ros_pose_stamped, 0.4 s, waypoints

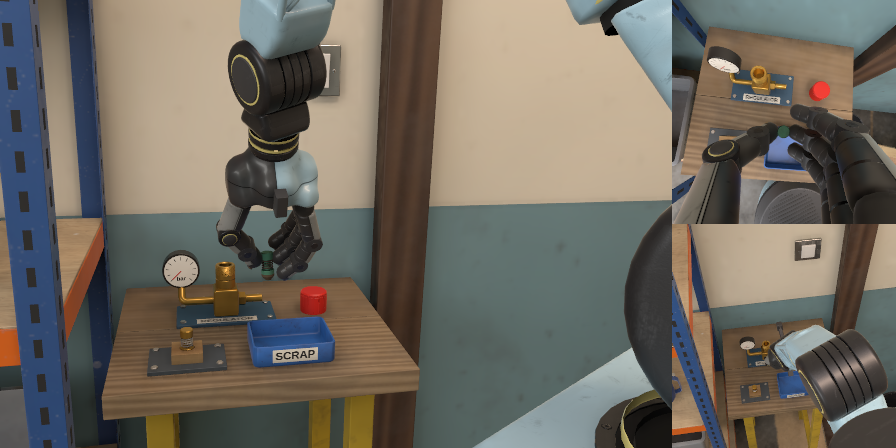R 684 -119 134, 39 -24 -89, -43 -90 5, 12, tips 0 -19 177, 30 16 178, 0 16 179, -30 17 178. Camera -7 376 398, 72 -65 -25, -66 -75 3
pose: {position: {x: 0.6835, y: -0.1188, z: 0.1343}, orientation: {x: 0.949, y: -0.209, z: 0.225, w: 0.077}}
gripper: {position: 0.0118}
thumb: {thumb_x: 0.0000, thumb_y: -0.0194, thumb_z: 0.1770}
index: {index_x: 0.0303, index_y: 0.0165, index_z: 0.1781}
middle: {middle_x: 0.0000, middle_y: 0.0157, middle_z: 0.1789}
ring: {ring_x: -0.0303, ring_y: 0.0170, ring_z: 0.1782}

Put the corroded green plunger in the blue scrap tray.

pose: {position: {x: 0.6453, y: -0.1194, z: 0.0965}, orientation: {x: 0.945, y: -0.228, z: 0.218, w: 0.083}}
gripper: {position: 0.0000}
thumb: {thumb_x: 0.0000, thumb_y: -0.0133, thumb_z: 0.1751}
index: {index_x: 0.0303, index_y: 0.0170, index_z: 0.1782}
middle: {middle_x: 0.0000, middle_y: 0.0019, middle_z: 0.1735}
ring: {ring_x: -0.0303, ring_y: 0.0169, ring_z: 0.1782}
